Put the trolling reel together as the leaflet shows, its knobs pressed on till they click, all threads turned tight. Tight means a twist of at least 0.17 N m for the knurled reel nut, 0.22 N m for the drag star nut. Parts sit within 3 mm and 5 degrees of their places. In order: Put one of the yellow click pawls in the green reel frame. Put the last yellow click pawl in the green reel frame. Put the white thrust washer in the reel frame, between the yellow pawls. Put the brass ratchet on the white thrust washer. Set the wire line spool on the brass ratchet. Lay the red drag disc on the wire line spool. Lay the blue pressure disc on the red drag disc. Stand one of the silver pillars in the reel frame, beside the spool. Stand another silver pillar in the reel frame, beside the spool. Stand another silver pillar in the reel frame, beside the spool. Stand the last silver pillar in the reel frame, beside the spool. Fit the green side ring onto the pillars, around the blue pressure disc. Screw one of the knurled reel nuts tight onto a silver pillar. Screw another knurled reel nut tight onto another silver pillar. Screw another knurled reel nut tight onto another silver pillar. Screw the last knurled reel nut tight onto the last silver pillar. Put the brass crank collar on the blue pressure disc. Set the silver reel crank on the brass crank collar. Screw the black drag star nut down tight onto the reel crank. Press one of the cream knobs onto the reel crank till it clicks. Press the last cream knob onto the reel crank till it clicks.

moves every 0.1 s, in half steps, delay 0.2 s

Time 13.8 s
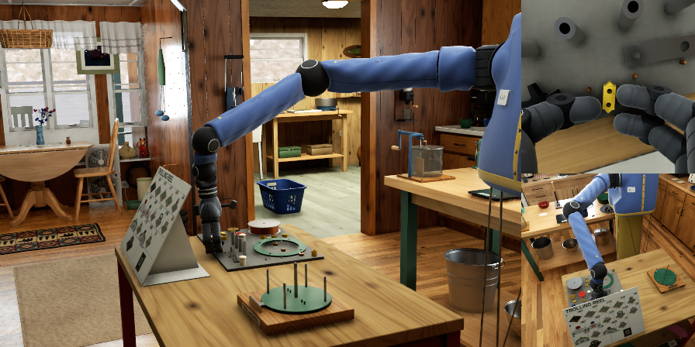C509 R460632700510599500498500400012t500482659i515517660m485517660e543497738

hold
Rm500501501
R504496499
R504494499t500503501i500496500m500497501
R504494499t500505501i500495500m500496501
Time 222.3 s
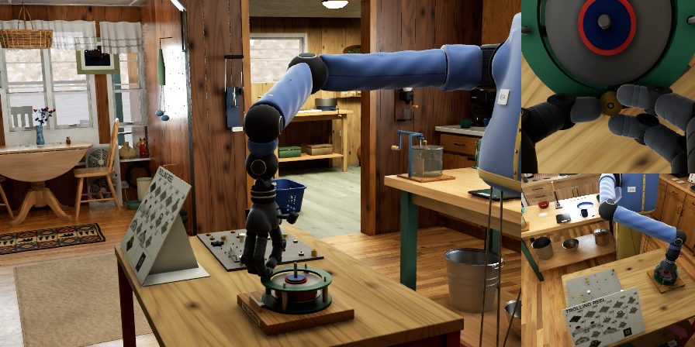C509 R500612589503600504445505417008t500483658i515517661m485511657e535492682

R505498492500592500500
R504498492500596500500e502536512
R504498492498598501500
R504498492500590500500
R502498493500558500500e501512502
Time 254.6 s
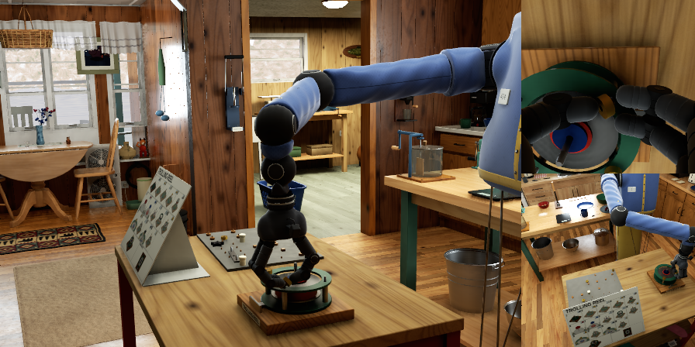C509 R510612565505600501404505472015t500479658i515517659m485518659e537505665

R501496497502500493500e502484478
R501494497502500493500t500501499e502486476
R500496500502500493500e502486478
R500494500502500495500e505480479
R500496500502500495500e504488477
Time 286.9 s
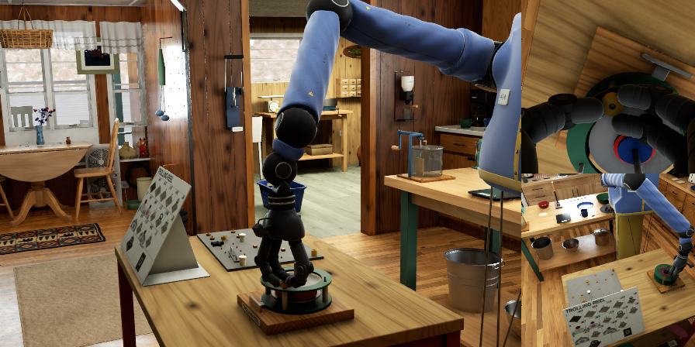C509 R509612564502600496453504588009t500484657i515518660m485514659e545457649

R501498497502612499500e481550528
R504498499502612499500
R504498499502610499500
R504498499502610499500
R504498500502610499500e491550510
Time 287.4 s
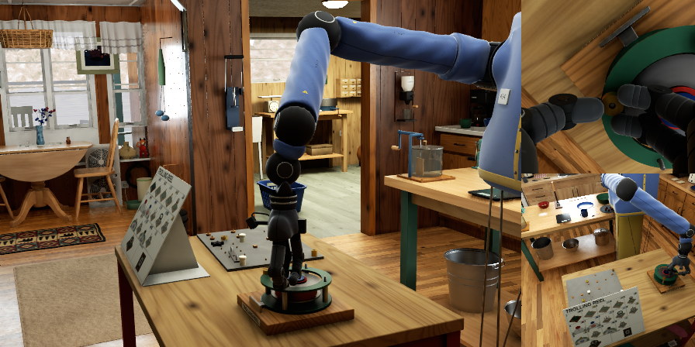C509 R509612564498600496550504587009t500484657i515518661m485513659e540470658

R504498500502612499500
R506498500502608499500e496542500
R506496500502598499500e498530494
R506498500503590501500
R506498500502592499500
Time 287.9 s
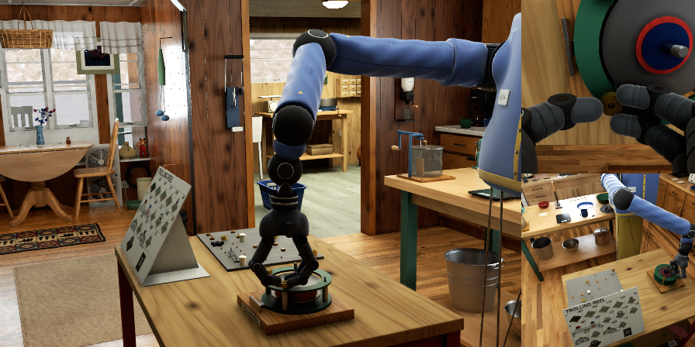C509 R508612564496600499600504508009t500484657i515517661m485513659e538479661

R508496499502602499500e499540492
R508498499502608499500
R507498497502606499500
R507498497499606498500
R507496497499606498500
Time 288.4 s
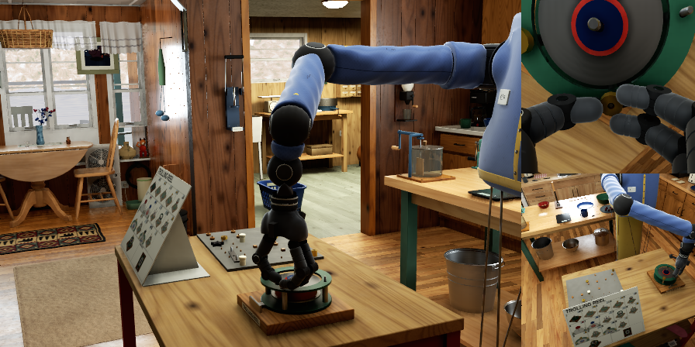C509 R508612565497600503568505427009t500483657i515517661m485513658e537489661

R507496497502604499500e504536492
R507498495502606499500e502536489
R507498495500606500500e502538499
R506496493499606498500e503540501
R504498494499604498500e503536501
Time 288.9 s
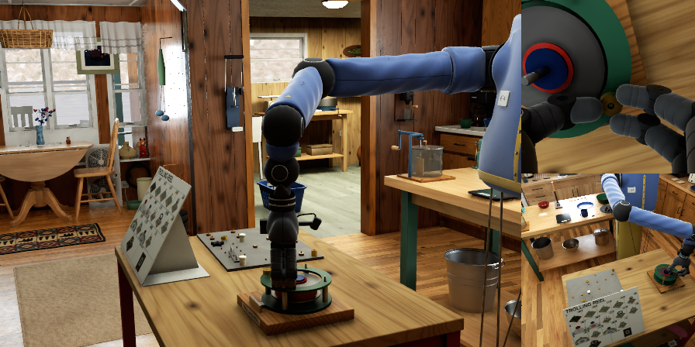C509 R509612565500600504479504402009t500483657i515517661m485513658e537499662

R504498494500604500500
R504496494500602500500
R504496494499602498500e501524508
R502496493499602498500e501512508
R502496493500592500500t500503500i500498498m500499500
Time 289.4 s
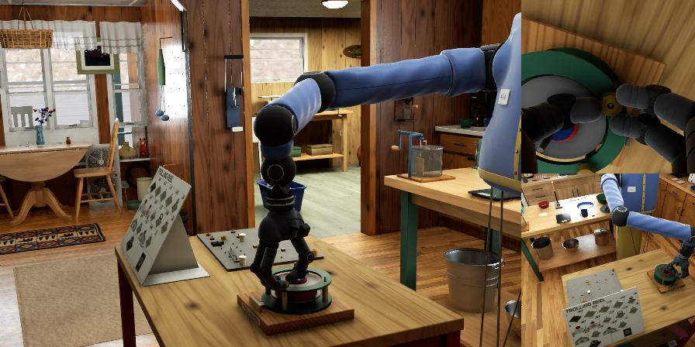C509 R510612565504600502409505459009t500483657i515517661m485512658e537507665

R502496493500556500500t500501500i500499499e501500502
Rt500499500i500501500m500501500
R500496496t500497500i500503500m500502500
Rt500498500
hold
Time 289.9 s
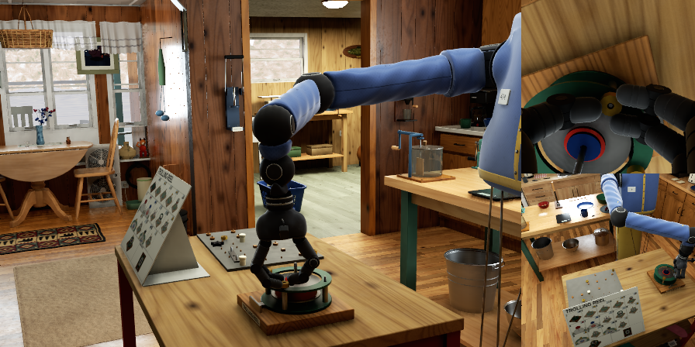C509 R510612565505600500400505501011t500482657i515518661m485513658e537507666

Rm500502500
hold
hold
Rm500502501
hold
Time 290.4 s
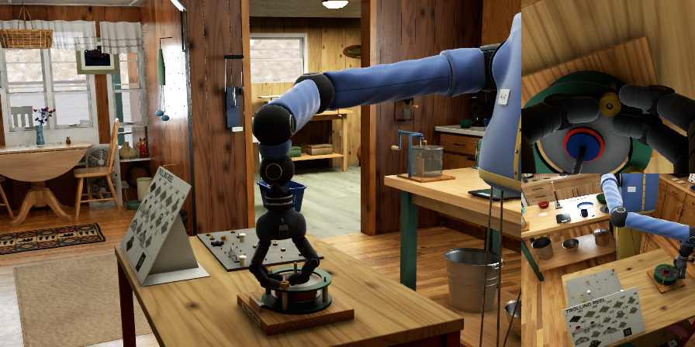C509 R510612565505600500400505501014t500480657i515520661m485514658e537507666

R503498497501496502500e500492489
R503496497501466502500e499454481
R503494497500432500500
R502494495500410500500e504452475
R502498499500402500500m500502500
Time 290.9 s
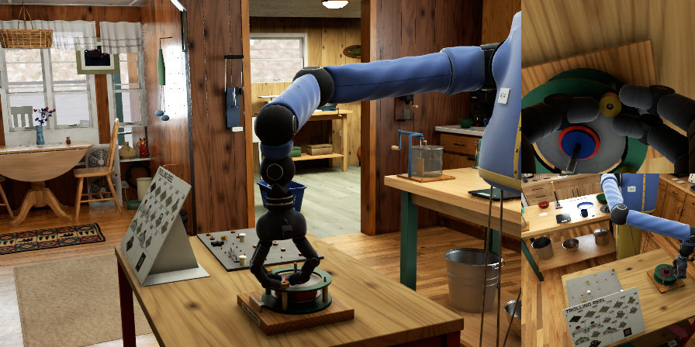C509 R509611564504600501403504477015t500480657i515520661m485516659e537500664

R501496497501398502500
R502496499501396502500e504462477
R502498499500396500500t500501500
R499498498500394500500
R501498497500394500500e505462485
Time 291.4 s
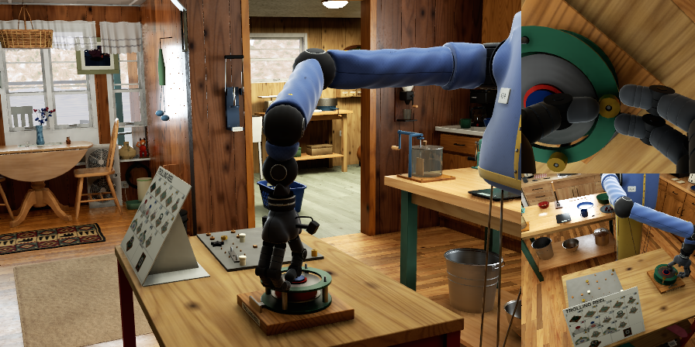C509 R509611565502600504461505408015t500480657i515520661m485517659e538489659

R501496497498400501500
R501498497500410500500t500501500
R501500497500412500500
R500498496501404502500
R502498495499396503500
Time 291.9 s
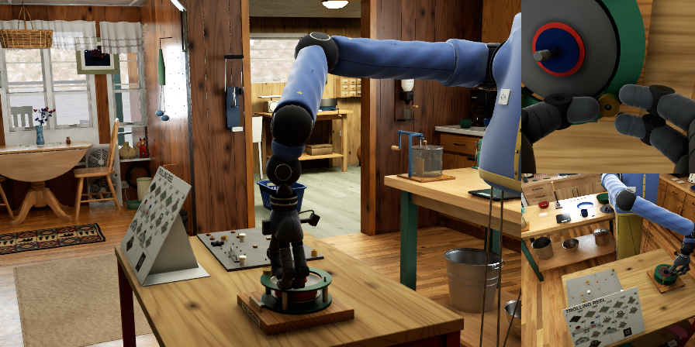C509 R509611565498600504547504412016t500480658i515520661m485517659e539479656

R504498494498392501500t500502500
R505500496500392500500t500502500
R505498496500392500500e512458481
R505500496500390500500
R505500496498390501500
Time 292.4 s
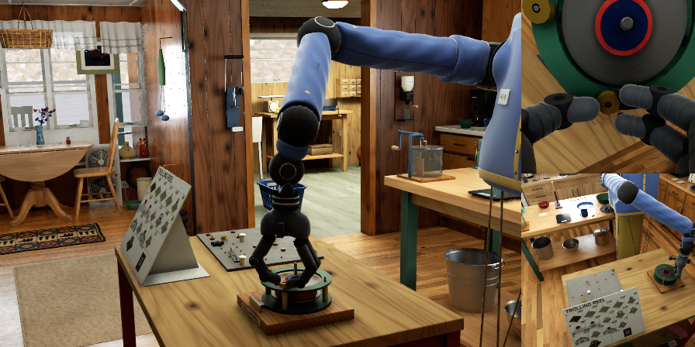C509 R509611564496600501599504490016t500480658i515520661m485517659e541468654

R506500498498392501500e515462477
R506500500501390502500
R506498500501388502500
R506498500498386501500i500499499
R502496499498386501500e523466464
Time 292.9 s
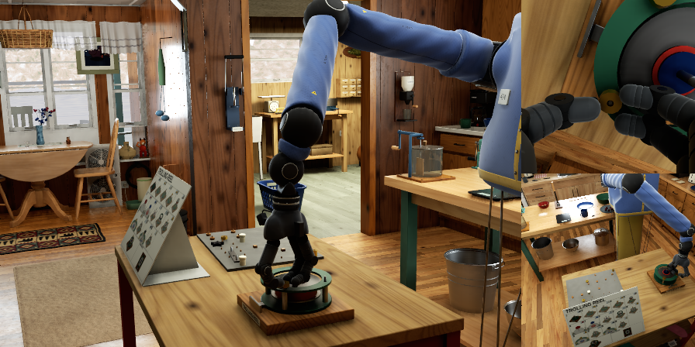C509 R509612564497600497560504580015t500481658i515520661m485517659e546456647

R502498499500388500500
R504498499500390500500
R504496499500396500500t500499500i500498499e517488470
R504496499500402500500i500497499e507500485
R502498499498404501500t500504501i500498499m500496501e498512494
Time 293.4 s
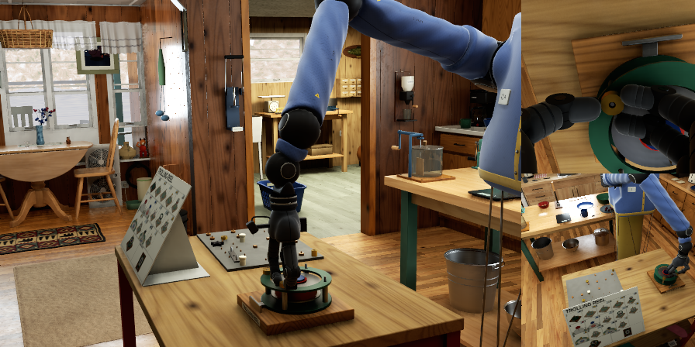C509 R510612564501600497464504593015t500482658i515521661m485517659e552447638

R503498501500404500500i500499499e497514497
R503498501500410500500e497516493
R501498497500442500500t500499499i500498499m500501500e495516498
R500500496500482500500t500501498i500496498m500500499e487524511
R500500496500534500500t500503497i500494498m500498498e474538533
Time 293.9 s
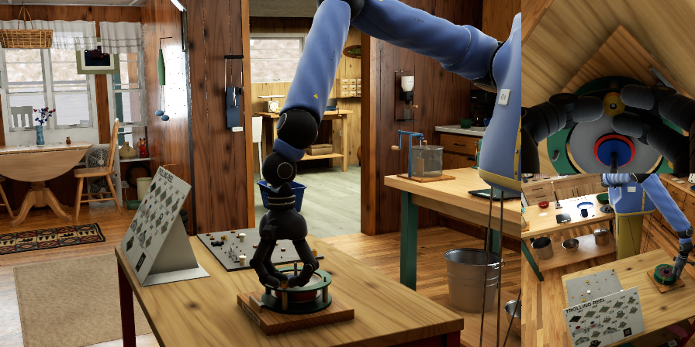C509 R510611565504600498409504541011t500484659i515521660m485515660e552448637

R500498496500576500500i500495498
R502498495500600500500t500504498m500496499
R502498495502612499500i500495498
R503498497502614499500
R503498497500614500500
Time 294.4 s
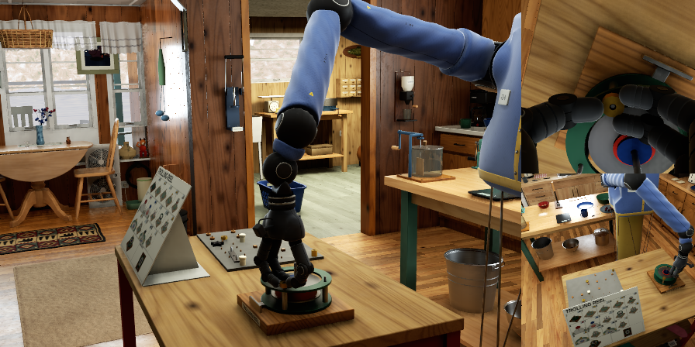C509 R509612564502600496452504587010t500484658i515520660m485515659e545457648

R503498497500612500500
R504498499500612500500i500494498
R504498499501612497500e485552518
R504498499501612497500
R506498498502610499500i500495497
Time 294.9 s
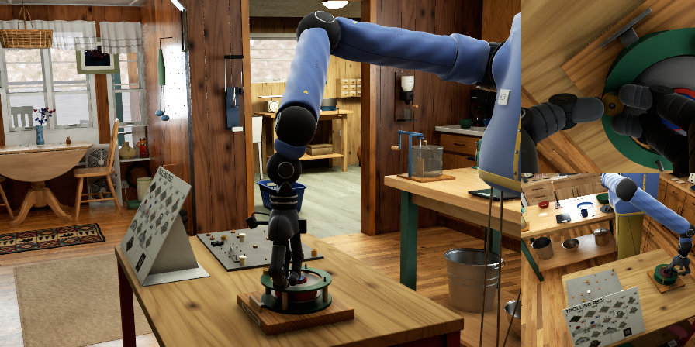C509 R509612564498600496549505587010t500484658i515519661m485514659e540469658

R506500498500610500500
R506500498500608500500e494546502
R506500498502600499500e499528492
R506500498502592499500
R506500498500592500500
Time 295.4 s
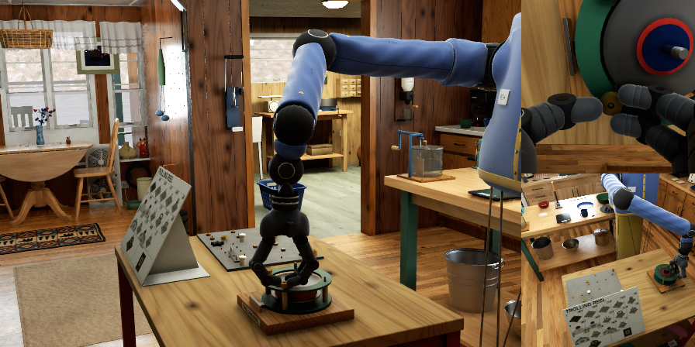C509 R508612564495600499599505510010t500483658i515518661m485513659e538479660

R506500498499600498500e497544499
R506500498499608498500
R506500498502608499500
R507500497502606499500
R507500497500606500500
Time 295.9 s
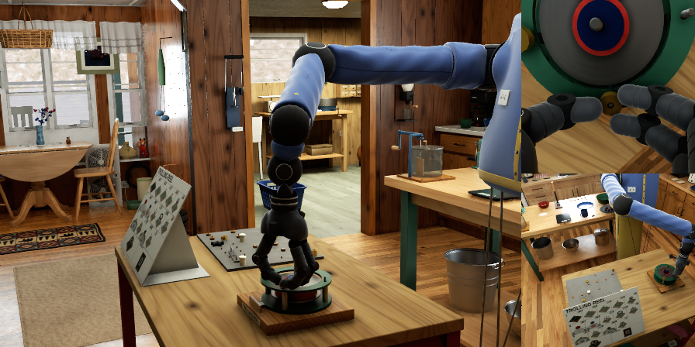C509 R508612565497600503569504428010t500483658i515518660m485513659e537489661

R506500498500606500500e501538497
R505500496502606499500
R505500496502606499500
R505500496500606500500i500497499
R505500496500606500500
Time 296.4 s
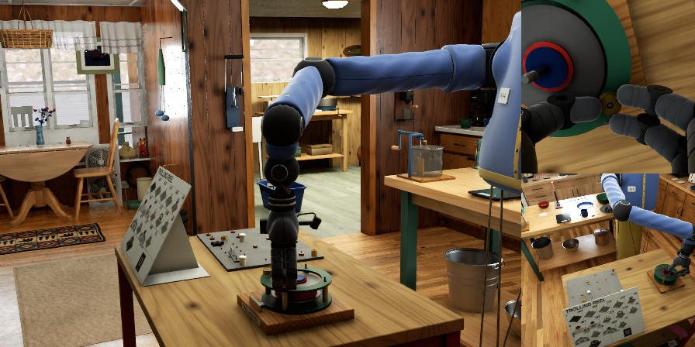C509 R509612565501600505481505402010t500482658i515517660m485512658e537499662

R505500496500606500500e501536504
R505500496500604500500
R504500494500602500500e501522504
R502500495500602500500t500506497e501512508
R502500495500594500500t500505498i500498499
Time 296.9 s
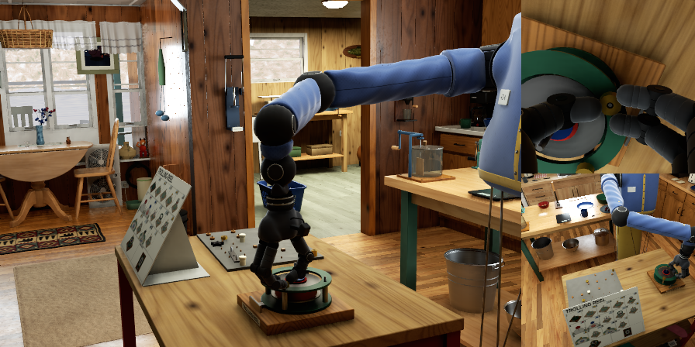C509 R509612565504600502409504458010t500482658i515517660m485512658e537507665

R502500495500560500500t500502499i500499500e500506500
Rt500499500i500501500m500501500
Rt500497500i500502500m500502500e500488496
R502500495500502500500t500498500i500503500
Ri500502500
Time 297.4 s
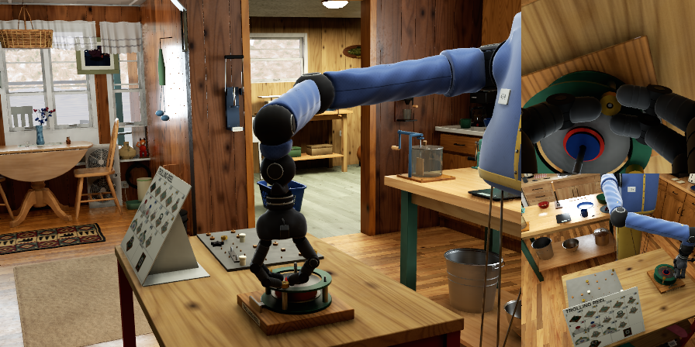C509 R510612565504600500400504501011t500481658i515518660m485513658e537507666

Ri500499500m500502501
R503498497i500499500m500503501
R503498497500500500500
R503498497500472500500m500503502e500468487
R503496497500434500500e500444477
